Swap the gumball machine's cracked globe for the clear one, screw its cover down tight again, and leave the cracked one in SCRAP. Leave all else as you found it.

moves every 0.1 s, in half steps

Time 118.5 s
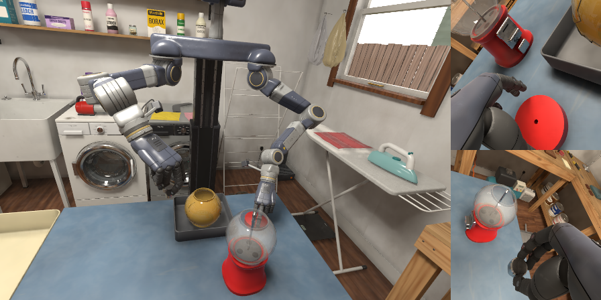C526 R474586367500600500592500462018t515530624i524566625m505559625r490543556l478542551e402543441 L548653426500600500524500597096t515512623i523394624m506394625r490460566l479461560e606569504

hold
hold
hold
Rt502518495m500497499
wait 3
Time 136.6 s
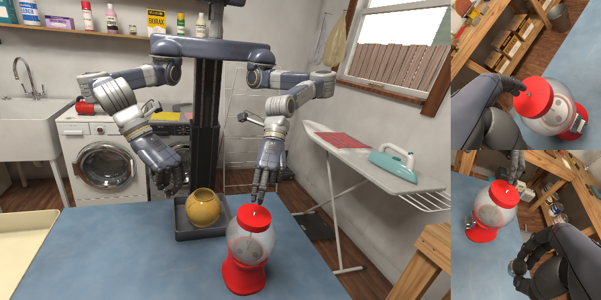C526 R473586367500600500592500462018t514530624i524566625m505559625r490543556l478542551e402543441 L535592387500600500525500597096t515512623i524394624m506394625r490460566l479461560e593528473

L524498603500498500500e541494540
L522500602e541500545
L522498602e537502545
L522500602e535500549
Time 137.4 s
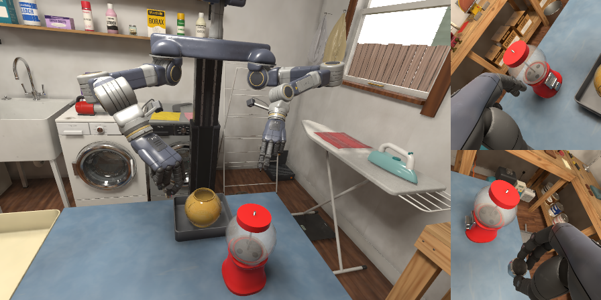C526 R474585367500600500592500462018t514530624i524566625m506559625r490543556l478542551e402543441 L545591429500600499524501597096t515513623i524394624m506394625r490460566l479461560e613521503

L506502541
L502502518
hold
hold
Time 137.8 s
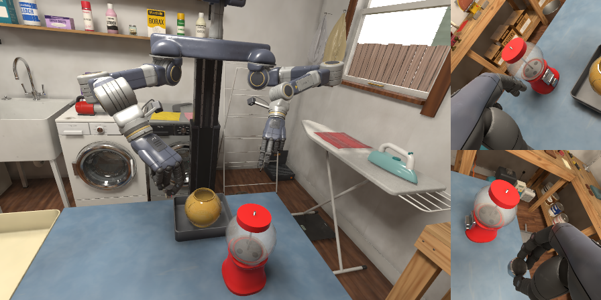C526 R474586367500600500592500462018t515530624i524566625m506560625r490543556l478542551e402543441 L546591432500600500524500597096t515513623i524394624m506394625r490460566l479461560e615521507

L499502504
hold
hold
L498502506
L498502506
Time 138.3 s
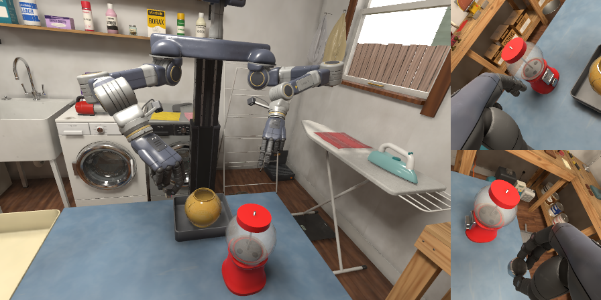C526 R474585367500600500592500462018t515530624i524566625m506560625r490543556l478542551e402543441 L546591432500600500524500597096t515513623i524394624m506394625r490460566l479461560e615521507

L498502506
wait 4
R498500506
R494500504 L497502503 B500500501
R492500505500502500500 L493502502 B500500503
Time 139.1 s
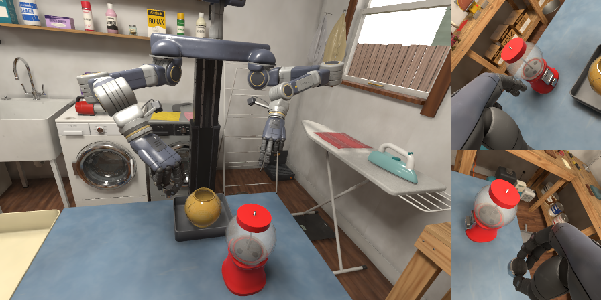C526 R473586367500600500592500462018t515530624i524566625m506560625r490543556l478542551e402543441 L546591432500600500524500597096t515513623i524394624m506394625r490460566l479461560e615521507

R489498507 L491502501500502500500 B500500505
R487498506500502500500 L492502499 B500500506
R485500507500502500500 L490500498500502500500 B500500506
R480500507500504500500 L486500497500504500500 B500500508
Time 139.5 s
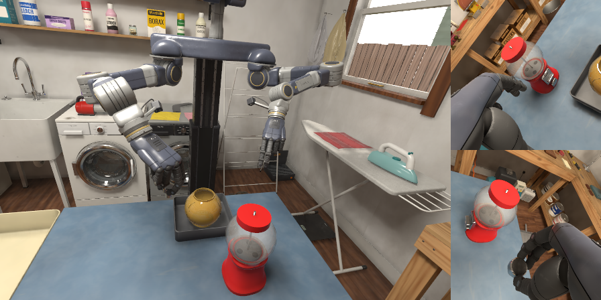C526 R473585367500600500592500462018t515530624i524566625m506560625r490543556l478542551e402543441 L546591432500600500523500597096t515513623i524394624m506394625r490460566l479461560e614521507

R476500508 L484502496500504500500 B500500509
R474500507498504499500 L482502497500504500500 B500500510
R472500506500506500500 L482502497500504500500 B500500511
R469500507500506500500 L481502494500504500500 B500500513
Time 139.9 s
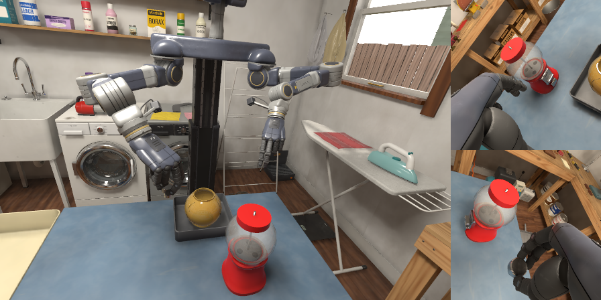C526 R473586366500600500592500461018t515530624i524566625m506560625r490543556l478542551e401544440 L546591432500600500524500597096t515513623i524394624m506394625r490460566l479461560e614522507

R468500508500506500500 L479502493500506500500e483502458 B500500514
R466500509500506500500 L477500492500506500500e483504458 B500500515
R461498509500506500500t504518494i497485495 L475500491500506500500e486514459 B500500516
R458498509500506500500 L473502492500508500500e484514458 B500500517
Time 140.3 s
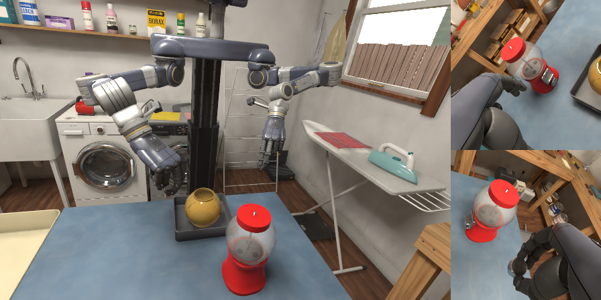C526 R473586367500600500592500461018t515530624i524566625m506560625r490543556l478542551e400545440 L546591432500600500523500597096t515513623i524394624m506394625r490460566l479461560e613522507

R458500509500508500500 L473502492500508500500e484510459 B500500518
R457500510500508500500 L471500490500506500500e486512460 B500500519
R454500510500508500500 L470500489499508502500e483514458 B500500519
R451500510500508500500 L468502488497508501500 B500500520
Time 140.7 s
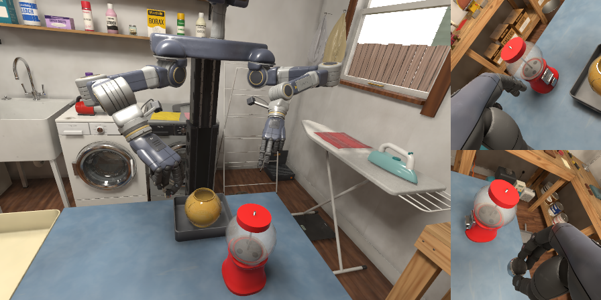C526 R473585367500600500592500461018t516530624i523566625m506559625r490543556l478542551e400545440 L546591432500600500524500597096t515513623i524394624m506394625r490460566l479461560e613522508

R450500509500508500500 L467502489498508499500 B500500521
R448500510500508500500 L467502490500508500500 B500500522
R447500511500508500500e500500500 L468502488500510500500 B500500522
R447500510499510502500e496494502 L466502486500510500500 B500500522
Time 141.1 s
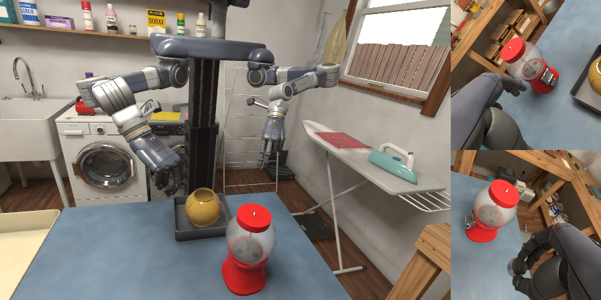C526 R473586367501600500592500462018t516530624i523566625m506559625r490543556l478542551e400546440 L546591432500600500524500597096t515513623i524394624m506394625r490460566l479461560e611523510

R446498510499510502500 L465500487500508500500 B500500523
R445498511500510500500t502518494 L464500488500508500500e478512457 B500500524
R443500512500510500500 L463500487500510500500e481508460 B500500524
R445500512500510500500 L463502486500510500500 B500500524
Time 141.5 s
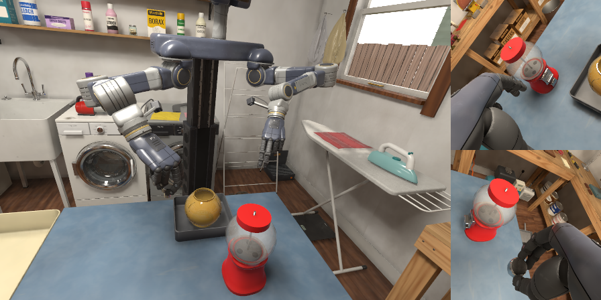C526 R473585366500600500592500461018t516530624i523566625m506559625r490543556l478542551e400546440 L546591432500600500524500597096t515513623i524394624m506394625r490460566l479461560e610523511

R444500511500510500500 L464502485500510500500 B500500524
R443500511500508500500 L463502486499510502500 B500500524
R442500512500508500500 L463502488499510502500 B500500524
R443500512500510500500e497498503 L463500488500510500500e480514462 B500500524
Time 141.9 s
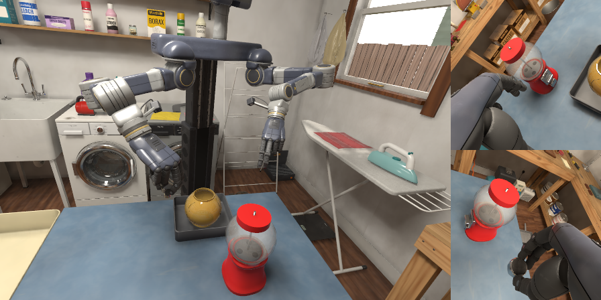C526 R473585367500600500592500461018t515530624i523566625m506559625r490543556l478542551e401548440 L545591432500600500524500597096t515513623i524394624m506394625r490460566l479461560e608525513

R443500511500510500500e499494502 L464500487498510499500e476510461 B500500524
R442500510500510500500e499498501 L463500488499508499500 B500500524
R444500510500510500500e500502500 L463502487500508500500 B500500524
R445500511500510500500t501518494 L465502488500510500500 B500500524
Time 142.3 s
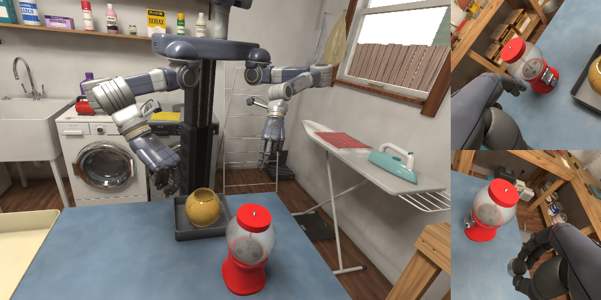C526 R473585366500600499592500461018t515530624i523566625m506559625r490543556l478542551e402548441 L545591432500600500524500597096t515513623i524394624m506394625r490460566l479461560e605525515

R446500511500508500500 L465502487499510501500 B500500523
R447500511500508500500 L466500488499508501500 B500500523
R447500510500508500500 L465500489500508500500 B500500522
R448500511500508500500e500492497 L467500489500508500500 B500500521
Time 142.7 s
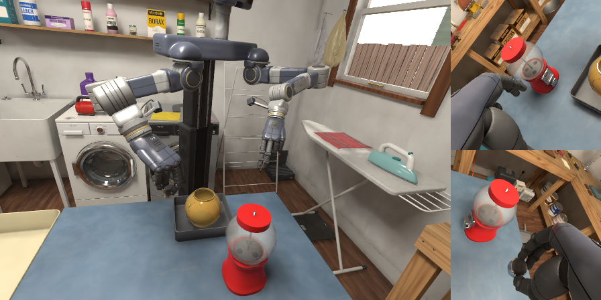C526 R473586366500600499592499462018t514530624i523566625m506560625r490543556l478542551e404550442 L546591432500600500523500597096t515513623i524394624m506394625r490460566l479461560e603527517

R451500510500510500500 L467500489500510500500 B500500521
R452500508500508500500 L470500489500508500500e483512473 B500500520
R453500509501508502500 L470502491500508500500 B500500519
R456500509501508502500 L470500490498508501500 B500500518
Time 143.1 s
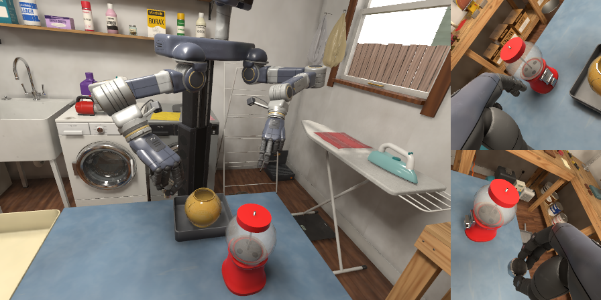C526 R473586367500600500592500461018t514530624i523566625m506560625r490543556l478542551e406550442 L546591432500600501524499597096t515513623i524394624m506394625r490460566l479461560e601527519

R459498508500506500500 L471500492498506501500 B500500518
R459500508500506500500 L475502493500506500500 B500500517
R461500508500506500500 L475502493500506500500 B500500516
R464500508500506500500e504492492 L477500494500506500500 B500500515
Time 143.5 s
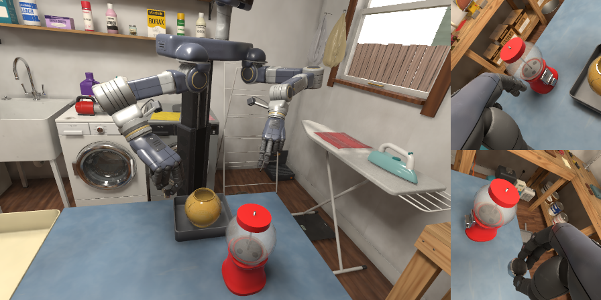C526 R473585366500600500592500461018t514530624i523566625m506560625r490543556l478542551e408551443 L546591432500600500524500597096t515513623i524394624m506394625r490460566l479461560e599528521

R467500508500506500500 L477500494499506498500 B500500514
R469500508500506500500 L480500494499504498500 B500500512
R474500507 L482502497500504500500 B500500511
R475500506500504500500 L485500498500504500500 B500500510
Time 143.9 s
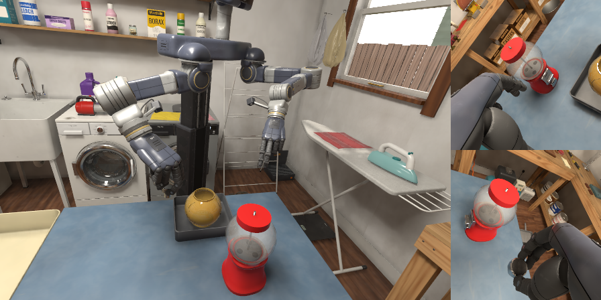C526 R473585366500600500592500462018t514530624i523566625m506560625r490543556l478542551e409551444 L546591432500600500524500597096t515513623i524394624m506394625r490460566l479461560e597529522

R478500506 L485500498500504500500 B500500509
R481500507500504500500 L486500499 B500500508
R482500506 L488502500498502501500 B500500507
R487500505 L491502501 B500500505
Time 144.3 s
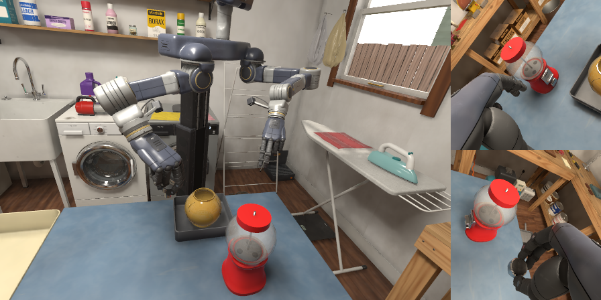C526 R473585367500600500592500461018t514530624i523566625m506560625r490543556l478542551e410551444 L546591432500600500524500597096t515513623i524394624m506394625r490460566l479461560e596529523

R490500503500502500500 L492500502500502500500 B500500503
R490500503 L492500502 B500500502
hold
Ri499486495
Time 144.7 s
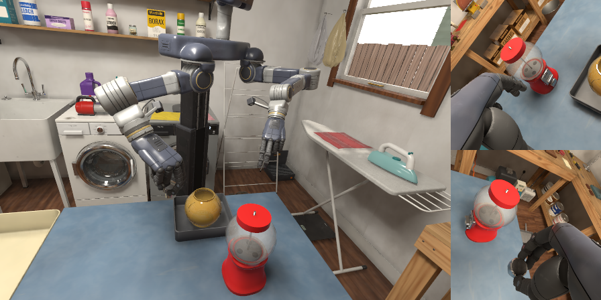C526 R474585366500600500592500462018t514530624i523566625m506560625r490543556l478542551e411551444 L546591432500600500524500597096t515513623i524394624m506394625r490460566l479461560e596530523

hold
hold
R500500504500500500500
hold
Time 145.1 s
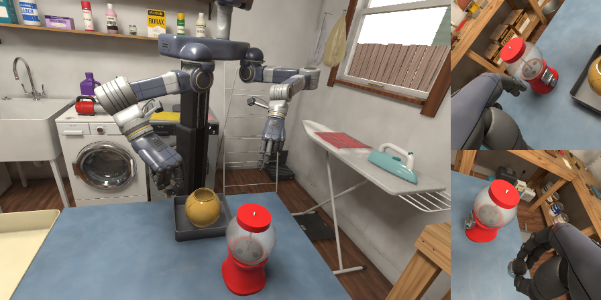C526 R474585366500600500592500462018t513530624i524565625m507560625r490543556l478542551e411551444 L546591432500600500524500597096t515513623i524394624m506394625r490460566l479461560e596530523

hold
Rt504519494i497487496
hold
hold
hold
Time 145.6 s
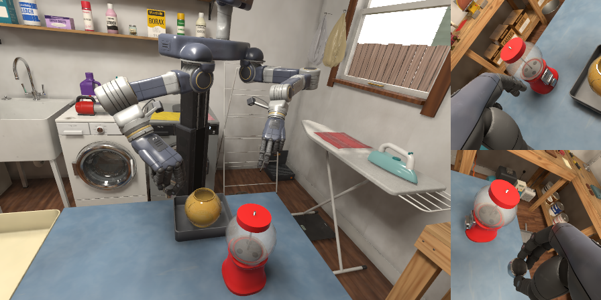C526 R474585366500600500592500462018t514530624i524566625m507560625r490543556l478542551e411551443 L546591432500600500524500597096t515513623i524394624m506394625r490460566l479461560e596530523

hold
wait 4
Rt505519494
hold
hold
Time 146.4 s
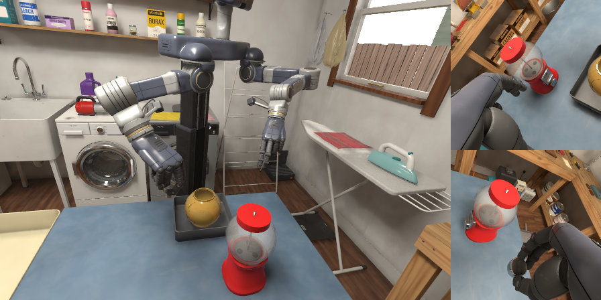C526 R474585366500600500592500462018t515530624i523566625m507559625r490543556l478542551e411551443 L546591432500600500524500597096t515513623i524394624m506394625r490460566l479461560e596530523

hold
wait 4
Rt502519494
hold
hold
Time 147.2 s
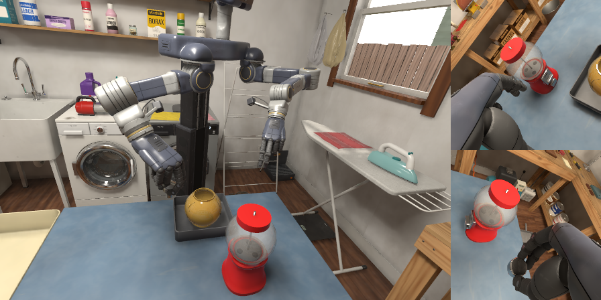C526 R474585366500600500592500462018t515530624i523566625m506559625r490543556l478542551e411551443 L546591432500600500524500597096t515513623i524394624m506394625r490460566l479461560e596530523

hold
hold
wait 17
R516500504500488500500
R540502505500474500500
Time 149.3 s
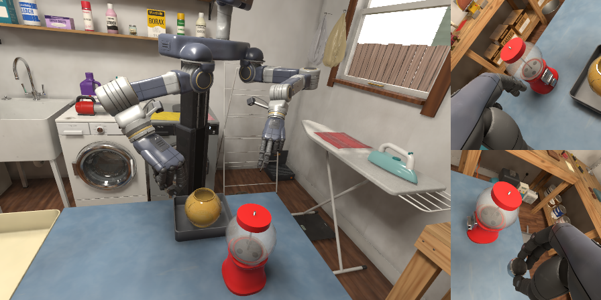C526 R476585367500600500595500468018t515530624i523566625m506559625r490543556l478542551e412551442 L546591432500600500524500597096t515513623i524394624m506394625r490460566l479461560e596530523

R567504505500460500500
R584506505500452500500
R589506507500448500500e582488409 L499502505
R589506507499446498500e592484411
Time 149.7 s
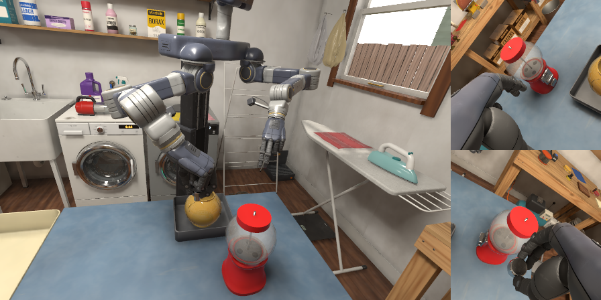C526 R494587367499600500600501504018t515530624i523566625m506559625r490543556l478542551e422551430 L546591432499600500524500597096t515513623i524394624m506394625r490460566l479461560e596530523

R586504506499446498500e603482414
R586504509500446500500
R586504509500446500500
R587506508499446498500
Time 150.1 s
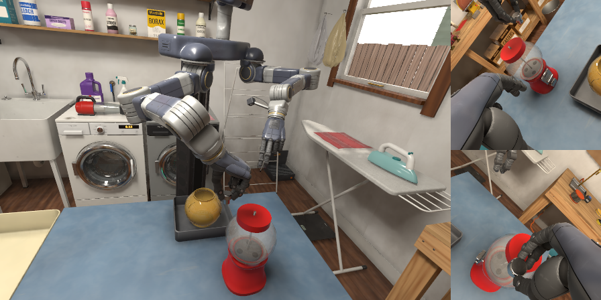C526 R514588367500600500589500545018t515530624i523566625m506559625r490543556l478542551e439548416 L546591432500600500524500597096t515513623i524394624m506394625r490460566l479461560e596530523

R588506509499446498500
R582506511500448500500
R562514511500462500500
R536522511500476500500
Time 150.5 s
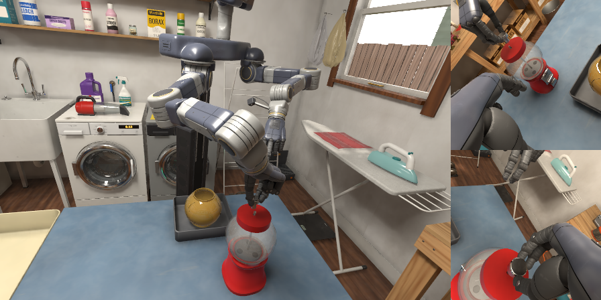C526 R531591368500600501569500572018t515530624i523566625m506559625r490543556l478542551e462545408 L546591432499600500524500597096t515513623i524394624m506394625r490460566l479461560e596530523

R512516509
hold
hold
R496500509500500500500
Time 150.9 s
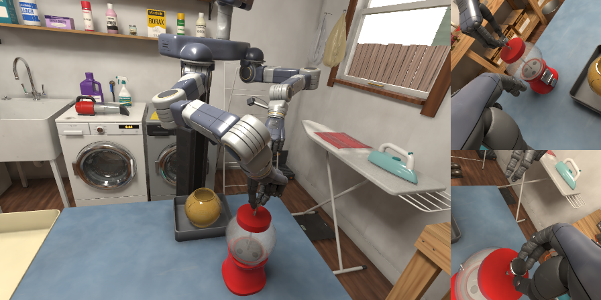C526 R531592368500600501568500574018t515530624i523566625m506559625r490543556l478542551e466546408 L545591432500600500524500597096t515513623i524394624m506394625r490460566l479461560e596530523

hold
Rt502519494i499487496m499496498
hold
hold
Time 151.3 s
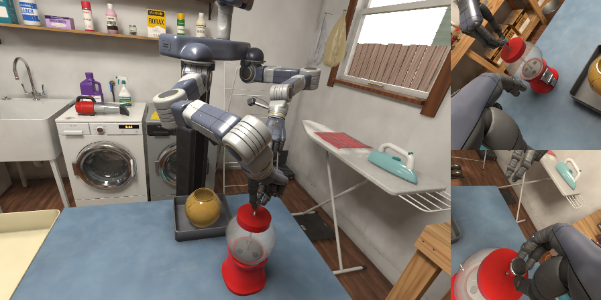C526 R532592368500600501567500574017t514530624i525566625m506559625r490543556l478542551e466546408 L546591432499600500524500597096t515513623i524394624m506394625r490460566l479461560e596530523

hold
hold
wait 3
Rt505519494
hold
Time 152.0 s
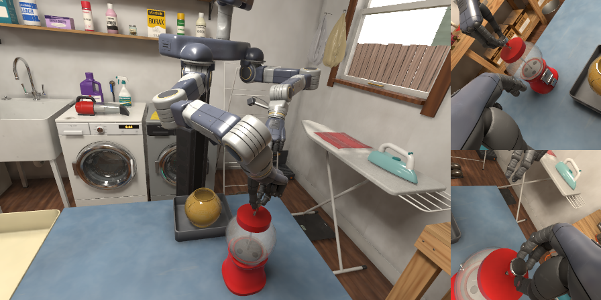C526 R531592368500600501567500574017t514530624i525566625m506559625r490543556l478542551e466546408 L546591432500600500524500597096t515513623i524394624m506394625r490460566l479461560e596530523

hold
hold
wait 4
R498502508499500503500
R500504507501500506500
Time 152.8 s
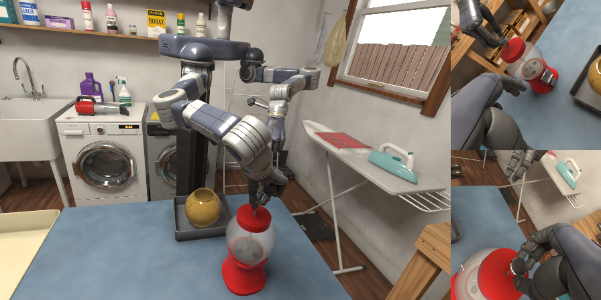C526 R531592368499600501567500574017t514530624i525566625m506559625r490543556l478542551e466546408 L546591432500600500524500597096t515513623i524394624m506394625r490460566l479461560e596530523

R500504507503500505500
R501504509502500503500
R499506510
R497508511
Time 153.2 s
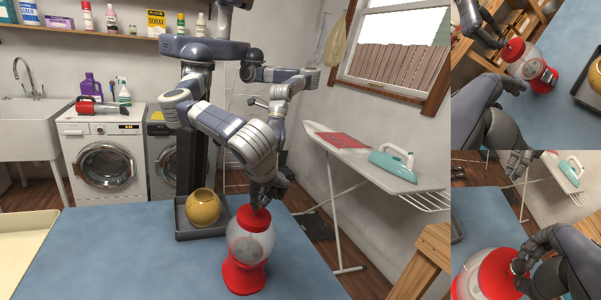C526 R532593367496600502567501574017t514530624i525566625m506559625r490543556l478542551e469545407 L546591432499600500524500597096t515513623i524394624m506394625r490460566l479461560e596530523

R496508509t505519494i497487496m500497499
R496510509
R497512511
R497512511501500502500
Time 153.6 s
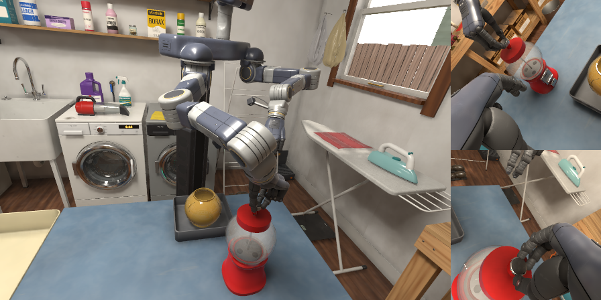C526 R532595367496600502567501574017t515531624i524566625m506559625r490543556l478542551e470546407 L546591432500600500524500597096t515513623i524394624m506394625r490460566l479461560e596530523

hold
R495502512
hold
hold
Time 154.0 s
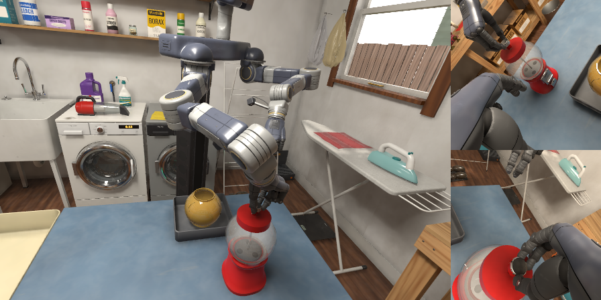C526 R532595367495600503567501574017t515530624i524566625m505559625r490543556l478542551e470546407 L546591432499600500524500597096t515513623i524394624m506394625r490460566l479461560e596530523

hold
hold
hold
hold
hold
hold
hold
hold
Rt503519494i498486496
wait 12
Rt503519494m501498500
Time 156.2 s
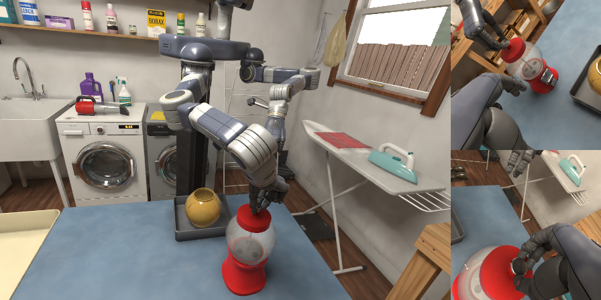C526 R532595367495600503567501574017t515530624i524566625m505559625r490543556l478542551e470546407 L546591432500600500524500597096t515513623i524394624m506394625r490460566l479461560e596530523

hold
hold
hold
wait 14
R495502507498528501500e510496501
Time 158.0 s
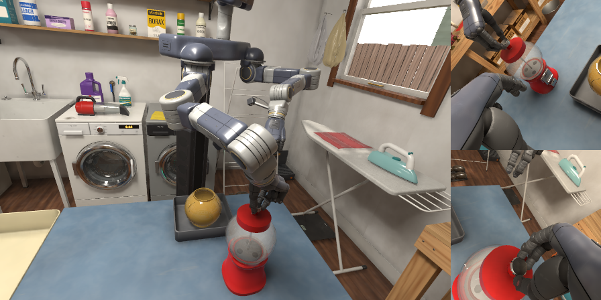C526 R532595367495600503567501574017t515531624i524566625m506559626r490543556l478542551e470546407 L546591432500600500524500597096t515513623i524394624m506394625r490460566l479461560e596530523

R494502506498562501500
R490502503497586499500t505519494m500497499
R492502502499602498500e431526521
R492502502500604500500e442510519
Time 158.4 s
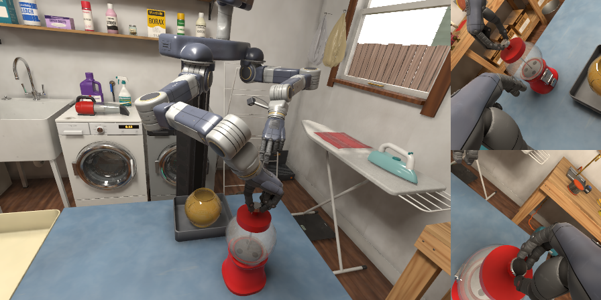C526 R531595367497600504597502523017t514531624i524566625m506559626r490543556l478542551e450550412 L546591432499600500524500597096t515513623i524394624m506394625r490460566l479461560e596530523

R493500504500600500500e456498516
R494500506499592498500e470492512
R495500507499586498500e488480502
R495502507499582498500e505478493
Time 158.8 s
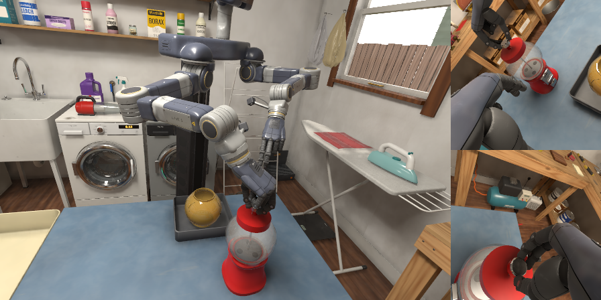C526 R530595367500600505589502454017t514530624i524566625m506559626r490543556l478542551e436548418 L546591432500600500524500597096t515513623i524394624m506394625r490460566l479461560e596530523

R497500506500580500500e521480484
R498500508500580500500
R498502508500580500500
R499502510500586500500
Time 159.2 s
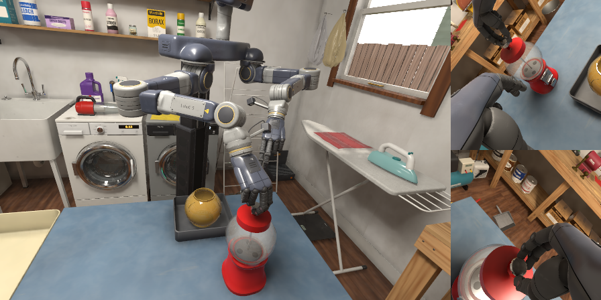C526 R529595368503600504547502412017t514530624i524566625m506559626r490543556l478542551e436544417 L546591432500600500524500597096t515513623i524394624m506394625r490460566l479461560e596530523

R501502509501594502500e596494454
R502502508501602502500e616496452
R503502510498608501500t507519494m500497498e634502456
R503502510498610501500e641512465
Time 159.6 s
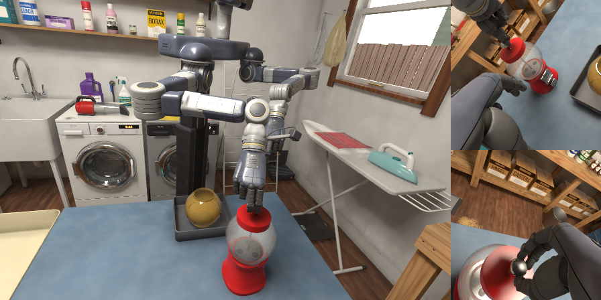C526 R529595369505600501473502404017t513530624i524565625m506559625r490543556l478542551e452543410 L546591432500600500524500597096t515513623i524394624m506394625r490460566l479461560e596530523

R505502509501610502500e646518477
R505502509501610502500e642496486
R505504509501608502500e637464493
R506502506501594502500e621456502
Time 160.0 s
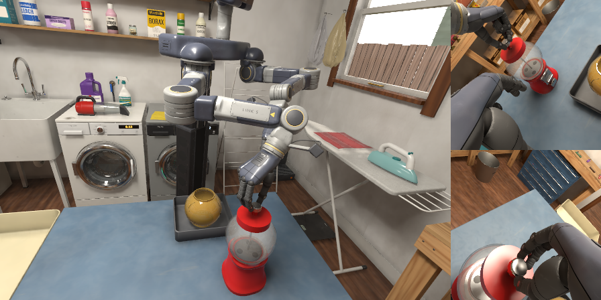C526 R530595370503600497411501454017t514530624i524565625m506559625r490543556l478542551e474541407 L546591432500600500524500597096t515513623i524394624m506394625r490460566l479461560e596530523

R503502505500576500500e603466508
R500502504501546497500
R500500504502518499500
hold
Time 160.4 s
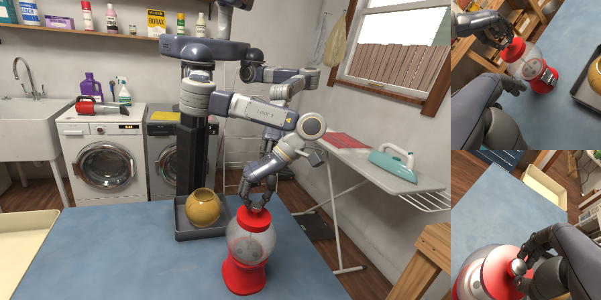C526 R531595370502600496401501489017t514530624i524566625m506560625r490543556l478542551e482536407 L546591432500600500524500597096t515513623i524394624m506394625r490460566l479461560e596530523

hold
Rt508519494
hold
R498502504t507517495i498488497
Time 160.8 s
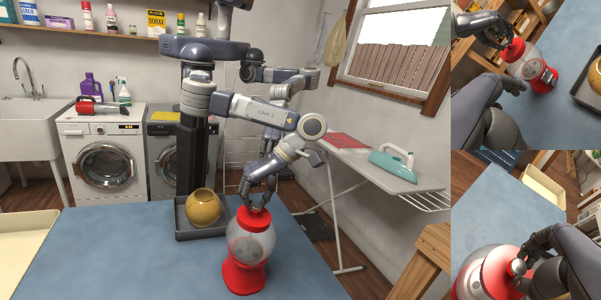C526 R531595370501600496401501490018t515530624i524566625m506559625r490543556l478542551e482536407 L546591432500600500524500597096t515513623i524394624m506394625r490460566l479461560e596530523

Rt502507499i499495499m500499500
R499502503499504498500t499500500i500501500m500501500
Rt499498500i500502500m500502500
R499502503502502499500t500497500i500503500m500504500
